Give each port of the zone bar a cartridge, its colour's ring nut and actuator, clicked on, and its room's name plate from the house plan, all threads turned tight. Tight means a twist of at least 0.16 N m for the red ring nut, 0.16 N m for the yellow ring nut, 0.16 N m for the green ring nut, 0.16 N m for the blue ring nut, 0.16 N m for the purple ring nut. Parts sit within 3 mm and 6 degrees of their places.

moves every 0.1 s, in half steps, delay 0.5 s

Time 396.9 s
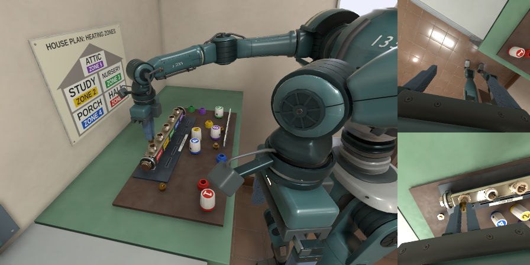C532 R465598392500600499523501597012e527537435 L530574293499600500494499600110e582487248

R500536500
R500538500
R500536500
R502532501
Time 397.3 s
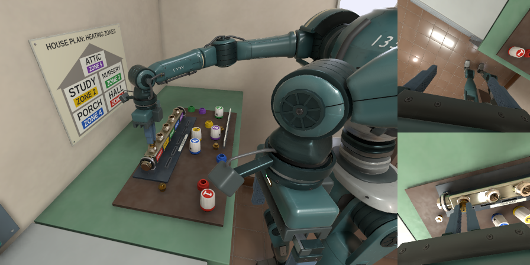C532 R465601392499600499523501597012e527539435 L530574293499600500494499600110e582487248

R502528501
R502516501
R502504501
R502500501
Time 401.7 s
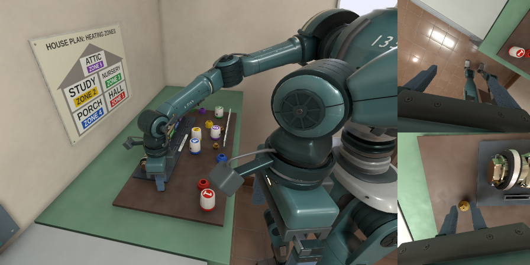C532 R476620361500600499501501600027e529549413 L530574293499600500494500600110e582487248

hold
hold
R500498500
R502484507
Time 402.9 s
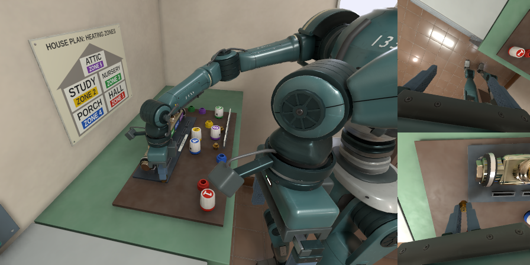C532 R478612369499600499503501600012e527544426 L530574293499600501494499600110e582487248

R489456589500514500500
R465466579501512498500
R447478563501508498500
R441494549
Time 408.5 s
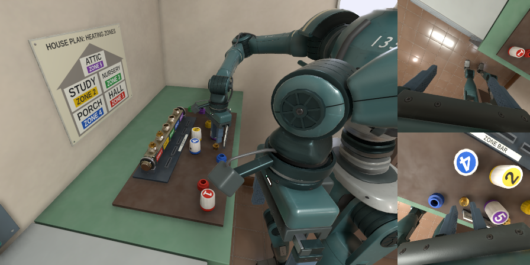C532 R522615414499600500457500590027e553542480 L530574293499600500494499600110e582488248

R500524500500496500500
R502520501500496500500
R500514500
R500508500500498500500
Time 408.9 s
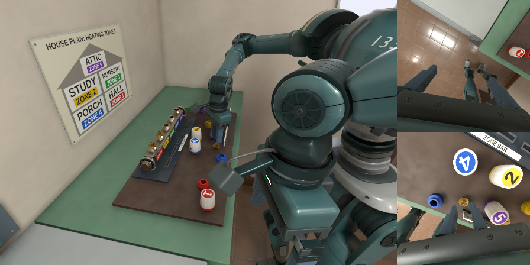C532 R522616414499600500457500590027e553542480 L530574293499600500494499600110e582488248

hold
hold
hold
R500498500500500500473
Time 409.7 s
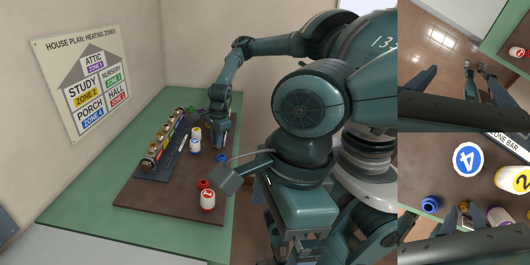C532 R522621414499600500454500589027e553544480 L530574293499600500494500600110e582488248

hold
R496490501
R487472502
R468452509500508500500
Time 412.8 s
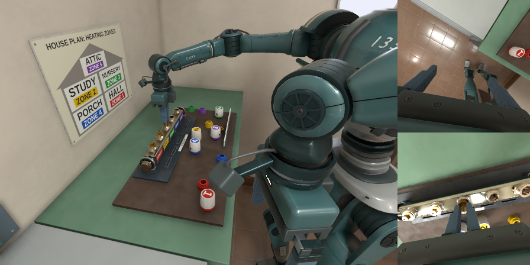C532 R472601426499600500521501598012e537537463 L530574293499600501494499600110e582488248

hold
R502516501
R502502501
R502500501
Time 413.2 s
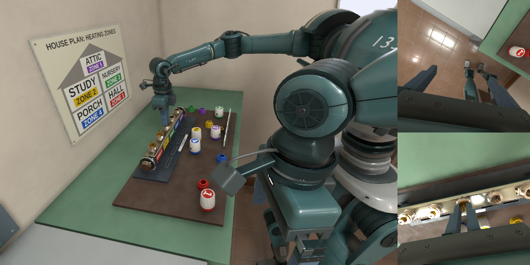C532 R472603426499600500521501598012e537538463 L531574293499600501494499600110e582488248

hold
hold
R500500500
hold
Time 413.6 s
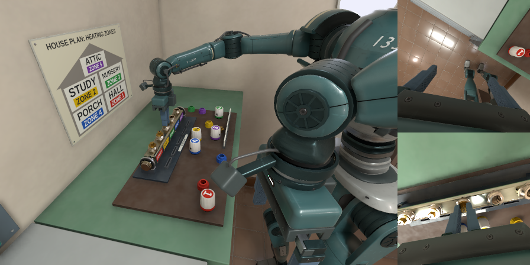C532 R472604426499600500521501598012e537538463 L531574293499600500494499600110e582488248

R500500500501500498515
hold
hold
hold
hold
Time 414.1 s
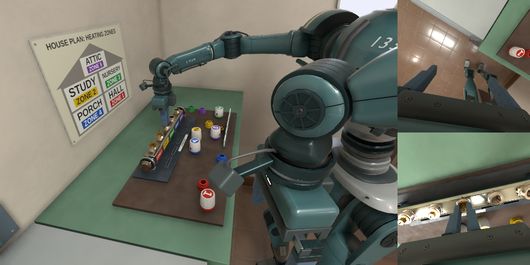C532 R472604426499600500521500598012e537538463 L530574293499600500494500600110e582488248

hold
R500482500
R504464501
R520460508500496500500
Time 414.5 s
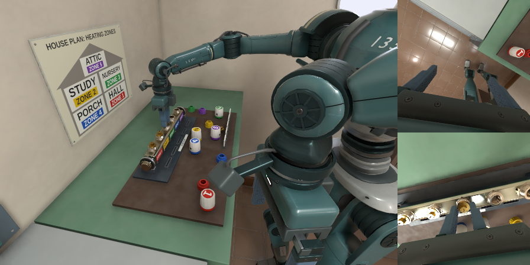C532 R472604426500600500521500598027e537538463 L530574293499600500494500600110e582488248

R541472515500490500500
R568492523500482500500
R585508529498478499500
R597518532498476499500
R601522534500474500500
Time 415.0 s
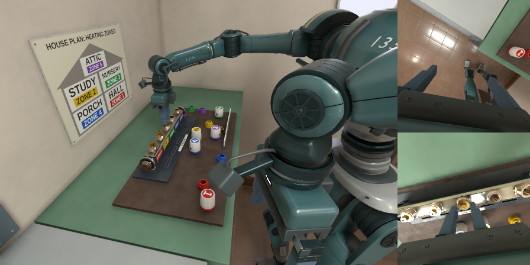C532 R473599427500600500521500598027e538536465 L530574293499600500494499600110e582488248

R599522533500474500500
R597520532501476498500
R597520532501476498500
R599520531498476499500
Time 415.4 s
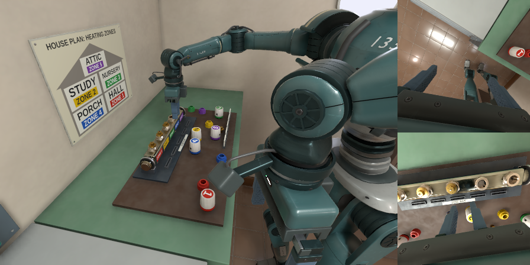C532 R487598432500600499508501600027e550535479 L530574293499600501494499600110e582488248

R595524532498480499500
R589528530501486498500
R561534519501492498500
R536540511
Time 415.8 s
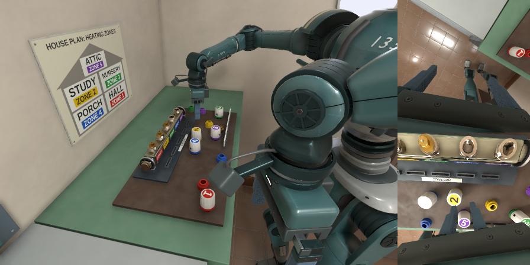C532 R508602439499600500490500599027e565535490 L530574293499600501494499600110e582488248

R513536504
R504526501
R500514500
hold
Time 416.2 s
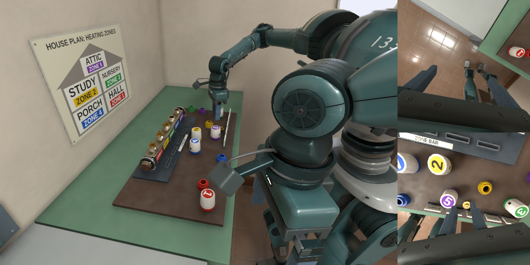C532 R527608445499600500477500597027e580534497 L530574293499600501494499600110e582488248

hold
hold
R500510500
R500520500500502500500
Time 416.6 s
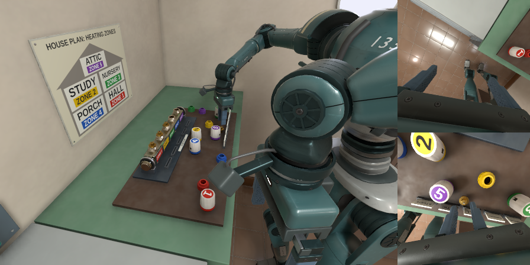C532 R530614446500600500476500597027e580535497 L530574293499600500494499600110e582488248

R499526502500504500500
R497524501500504500500
R498518499500504500500
R500514500
hold
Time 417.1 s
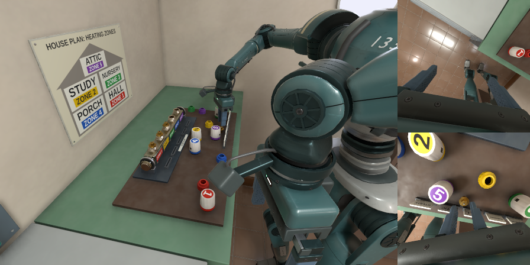C532 R530616446500600500477500597027e580536496 L530574293499600500494499600110e582488248

hold
hold
R500500500500500500473
hold
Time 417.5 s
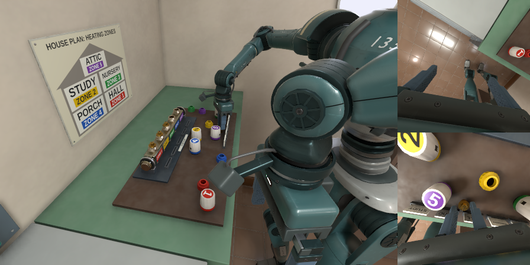C532 R530620446500600500480500598027e579537496 L530574293499600500494500600110e582488248

hold
hold
hold
hold
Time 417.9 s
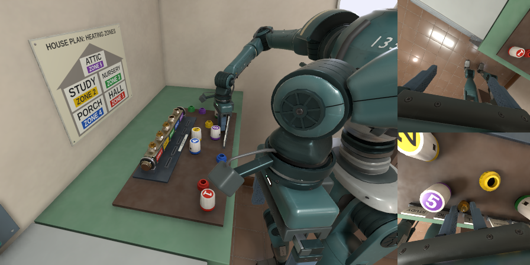C532 R530621446500600500480500598025e579537496 L530574293499600500494500600110e582488248

R500488500
R498468499
R482450505500504500500
R453442515500512500500e490482499
R424444522500522500500
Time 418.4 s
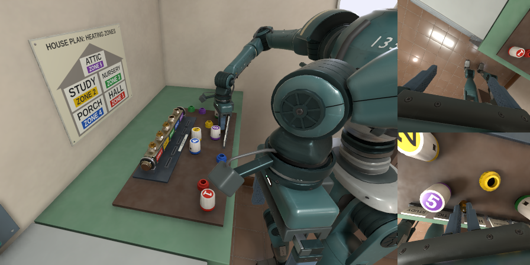C532 R530621446500600499480500598012e579537496 L530574293499600500494500600110e582488248

R404450526500532500500
R397458528500536500500
R394458532502538501500
R394458532502534501500
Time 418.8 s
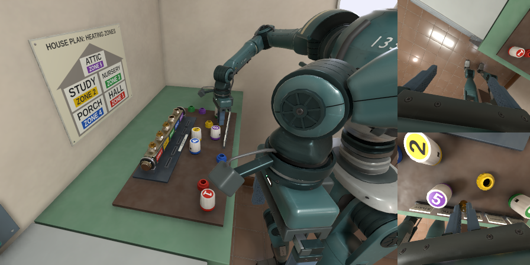C532 R526612447500600499483500599012e579535496 L530574293499600500494499600110e582488248

R396460530499526502500
R399466529499518502500
R409478528
R433494521e453494464
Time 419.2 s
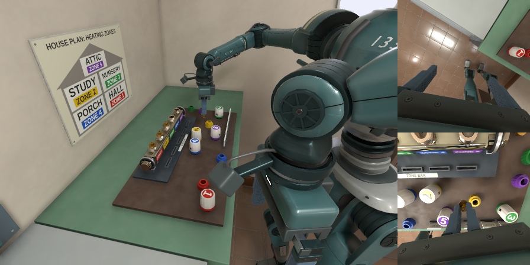C532 R505602453500600499508501600012e568534492 L530574293499600500494500600110e582488248

R465510512
R488516505
hold
hold
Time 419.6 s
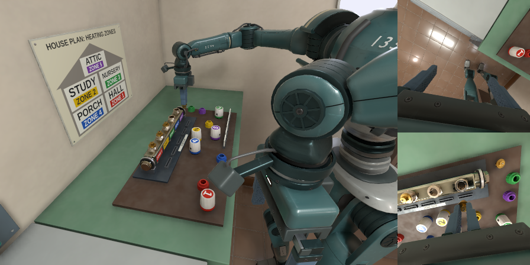C532 R484595459500600499522501598012e556534484 L530574293499600500494500600110e582488248

hold
R500506500
R500512500498500499500
R500516500
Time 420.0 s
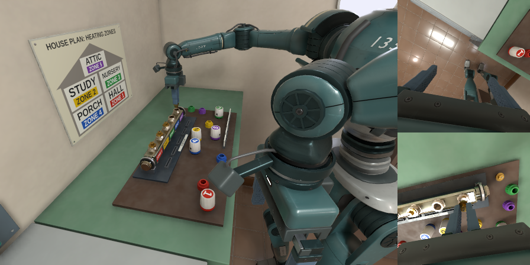C532 R480597461500600499522501598012e552534481 L530574293499600500494500600110e582488248

R501516498
R501520498
R500522500
R500528500
R500534500
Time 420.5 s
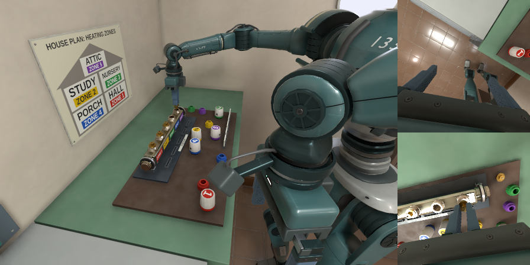C532 R479599461500600498522502598012e552535481 L530574293499600500494500600110e582488248

R500536500
R500534500
R500530500
R500528500
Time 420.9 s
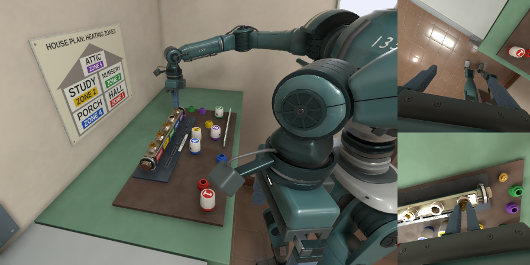C532 R480601461499600498522502598012e552536480 L531574293499600501494499600110e582488248

R500516500
R502502501
R500500500
hold
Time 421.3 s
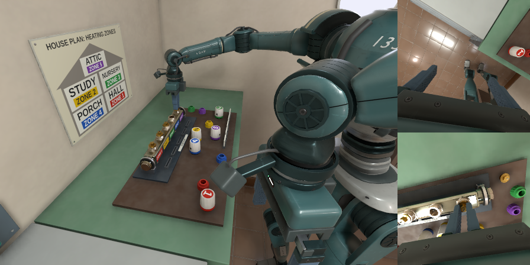C532 R480604461499600499522502598013e551537480 L531574293499600501494499600110e582488248

R500500500
hold
R500500500500500500515
hold
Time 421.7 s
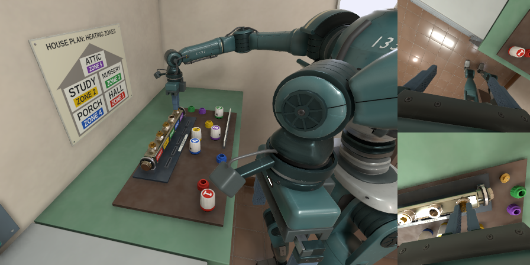C532 R480604461500600499522501598012e552537480 L530574293499600500494500600110e582488248

hold
hold
hold
hold
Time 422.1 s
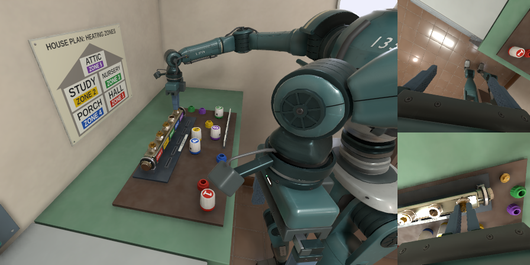C532 R480604461500600499522501598013e552536480 L530574293499600500494500600110e583488248

R500484500
R499470502500502500500
R500462508500516500500
R501464517500536500500
R503482539500558500500
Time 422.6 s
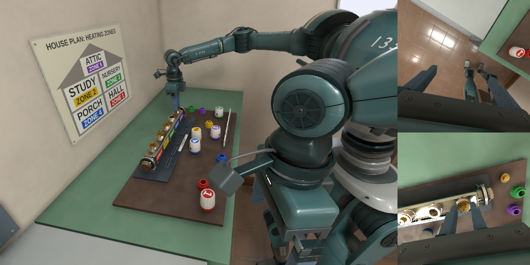C532 R480604461500600499522501598027e552536480 L530574293499600500494499600110e582488248

R502506561502574501500
R503520578503584499500
R503524585502586501500
R503524585500584500500
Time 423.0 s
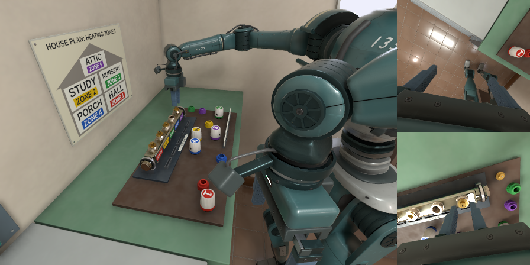C532 R480597462500600498533502594027e553534481 L530574293499600500494499600110e582488248

R502528580500580500500
R501538563502566501500
R503546545502550501500
R502548521500526500500
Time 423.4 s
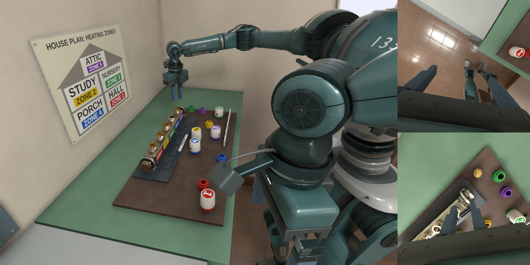C532 R480599477499600499579501561027e555535483 L530574293499600500494500600110e582488248

R500544508
R500534500502500501500
R500520500
R500508500
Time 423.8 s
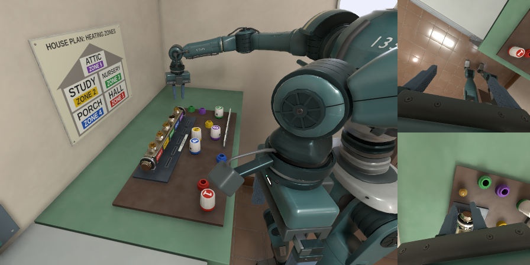C532 R481607491499600499599501517027e555538483 L530574293499600500494499600110e582488248

hold
hold
hold
R496510499
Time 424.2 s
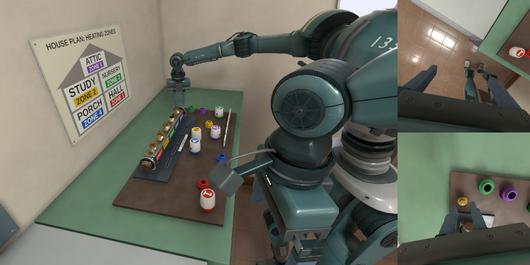C532 R481614492499600500599501513027e553541481 L530574293499600500494499600110e582488248

R494520498
R494528498
R497524501
R500520500
R500514500
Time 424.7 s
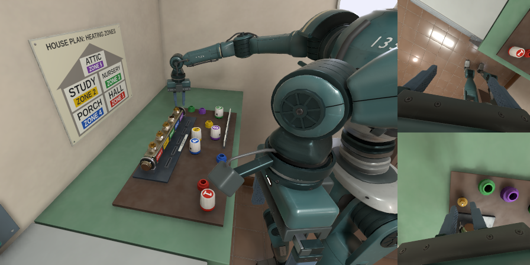C532 R480615492499600500599501513027e553542481 L530574293499600500494499600110e582488248

hold
hold
R500500500
hold
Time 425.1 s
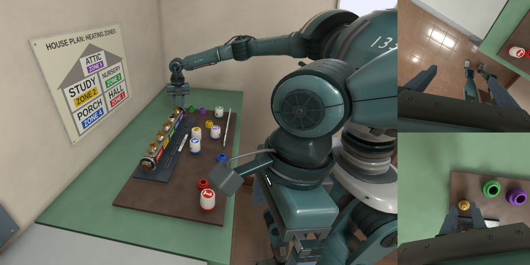C532 R480620492499600500599501513027e551544478 L530574293499600500494500600110e582488248

R500500500500500500473
hold
hold
hold
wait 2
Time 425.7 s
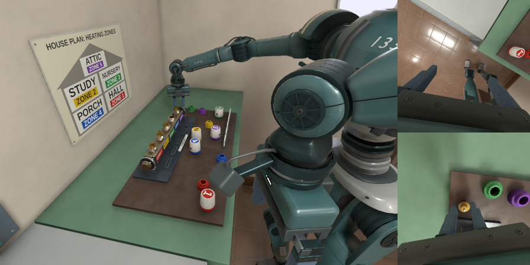C532 R480621491499600500599501513025e551545478 L530574293499600500494500600110e582488248

R500496500
R500478500
R500454500500498500500
R501424498500484500500
R500404494498464499500
R497404476499442497500e511454512
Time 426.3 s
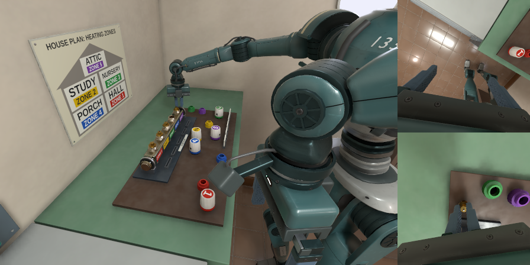C532 R480621491499600500599501513012e551545478 L530574293499600500494500600110e582488248

R496418453501426498500
R492446424500418500500
R493472403498416499500
R490484390498416499500
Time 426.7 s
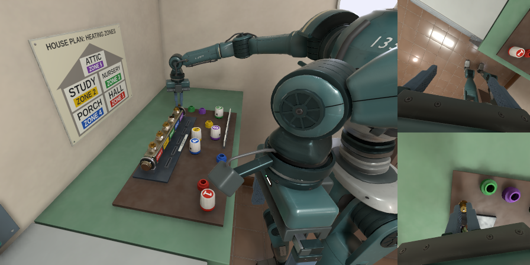C532 R480609491499600500598501521012e554538482 L530574293499600500494500600110e582488248

R492488386500418500500
R492490386500432500500
R491494388500450500500
R492508405498474499500
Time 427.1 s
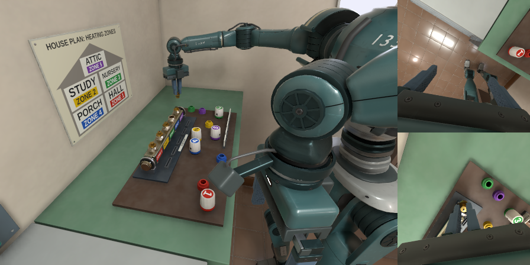C532 R479594480499600500573501568012e554533482 L530574293499600500494499600110e582487248

R493522429
R497528461
R500526485
R501516498
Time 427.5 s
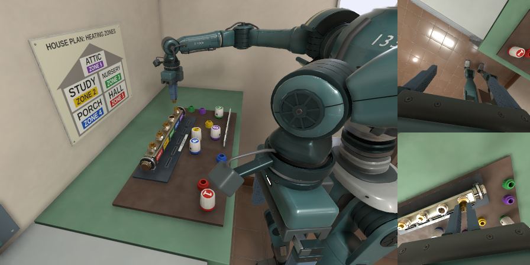C532 R477592456499600500528500596012e548533478 L530574293499600500494500600110e582487248

hold
hold
hold
R500504500
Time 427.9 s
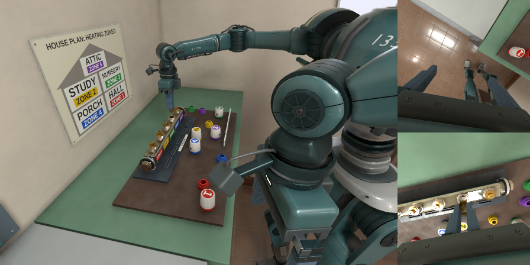C532 R476596444500600499521501598012e545535474 L530574293499600500494500600110e582487248

R502510501497500501500
R502516501
R499518502
R500520500
R500522500
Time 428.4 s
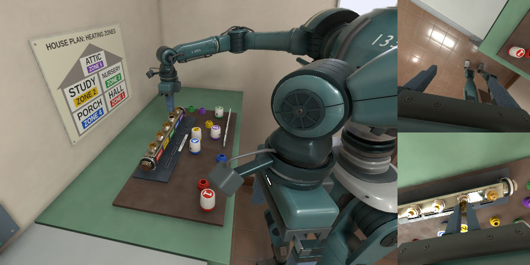C532 R476597443500600499521501598012e545536474 L530574293499600500494499600110e582487248

R500528500e499504497
R500536500
R500536500
R502536501
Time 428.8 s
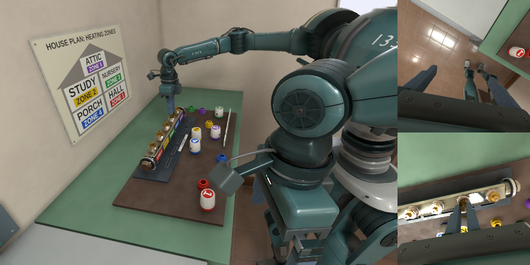C532 R476601443499600498521502598012e545537474 L530574293499600500494499600110e582487248

hold
R502528501
R502516501
R502504501
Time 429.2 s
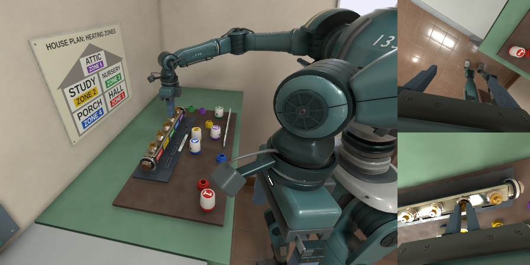C532 R476603443498600498522502598012e545537473 L531574293499600501494499600110e582487248

R502500501
hold
R500500500
hold
